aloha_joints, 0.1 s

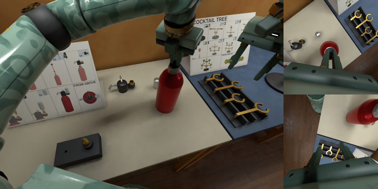R joints 132 37 -116 97 -94 103 -130, 474 -201 1167, -1 0 -100, 51 86 -1, 58. L joints 100 14 -78 93 116 -113 94, 506 -9 1145, 31 -12 -94, -36 -93 0, 11. Torso joints 362. Base. Camera 132 18 1394, 62 15 -77, 24 -97 0
[1.753, 0.238, -1.356, 1.623, 2.021, -1.978, 1.648, 0.10, 2.306, 0.654, -2.030, 1.692, -1.640, 1.794, -2.270, 0.53, 0.362, 0.000, 0.000, 0.000]

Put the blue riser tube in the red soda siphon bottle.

[1.755, 0.236, -1.357, 1.622, 2.023, -1.979, 1.649, 0.32, 2.306, 0.654, -2.030, 1.692, -1.640, 1.794, -2.270, 0.53, 0.362, 0.000, 0.000, -0.001]
